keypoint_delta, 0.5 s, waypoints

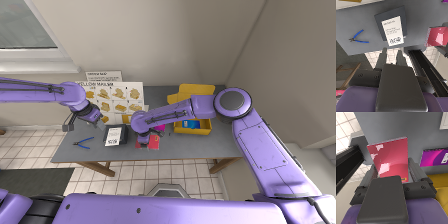R -115 600 262, 0 100 0, 4 0 100, 85. L -336 473 285, 0 100 0, 94 0 -33, 29. Base. Camera 694, 0 78 62, 100 0 0

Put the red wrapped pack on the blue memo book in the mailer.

R598459556501500507503501491 L500500500 B500500500
